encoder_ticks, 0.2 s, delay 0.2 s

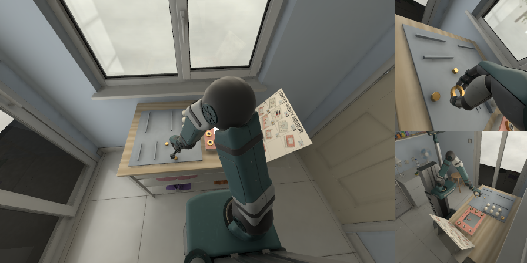R joints -32 24 134 -16 0, 436 252 837, 0 0 -100, 85 53 0, 29, tips 16 25 124, 21 68 126, 4 69 126. Torso joints 583. Base. Head -5 52. Camera 15 166 1528, 61 -6 -79, -9 -100 0
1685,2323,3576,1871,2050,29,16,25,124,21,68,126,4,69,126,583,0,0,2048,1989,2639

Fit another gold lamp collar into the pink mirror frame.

1874,2279,3634,1857,2045,14,16,35,122,20,63,124,4,64,125,583,0,0,2048,1989,2639
